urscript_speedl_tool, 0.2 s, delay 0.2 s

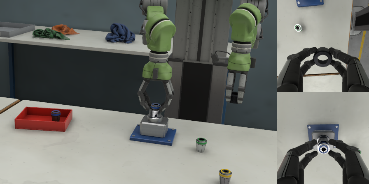R 79 433 1262, 0 100 0, 98 0 -20, 31, tips 18 -23 147, 18 24 147, -18 23 147, -18 -23 147. L 334 387 1250, 0 100 0, 31 0 95, 29, tips 18 22 145, 18 -23 146, -18 -24 146, -18 24 146. Base. Camera 544, 2 30 96, 100 -5 0

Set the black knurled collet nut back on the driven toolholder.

speedl(in_tool([-0.001, 0.003, -0.051, 0.00, 0.00, 0.00]), a=5) # right
rq_move(193) # right
set_thumb([0.000, 0.000, 0.000]) # right
set_index([0.000, 0.000, 0.000]) # right
set_middle([0.000, 0.000, 0.000]) # right
set_ring([0.000, 0.000, 0.000]) # right
speedl(in_tool([0.000, 0.000, 0.000, 0.00, 0.00, 0.00]), a=5) # left
rq_move(225) # left
set_thumb([0.000, 0.000, 0.000]) # left
set_index([0.000, 0.000, 0.000]) # left
set_middle([0.000, 0.000, 0.000]) # left
set_ring([0.000, 0.000, 0.000]) # left
set_base([0.000, 0.000, 0.00])
